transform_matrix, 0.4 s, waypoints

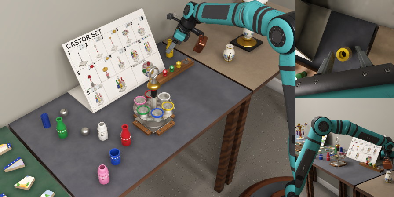R 924 115 51, 31 37 -87, 77 -64 0, 56. Camera -358 830 1009, 68 -31 -66, -43 -90 -2
matrix: 0.562 0.766 0.311 0.924 0.670 -0.643 0.372 0.115 0.485 -0.001 -0.875 0.051; gripper: 0.056

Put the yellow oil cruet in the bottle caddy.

matrix: 0.563 0.766 0.309 0.924 0.671 -0.642 0.371 0.114 0.483 -0.001 -0.875 0.044; gripper: 0.052
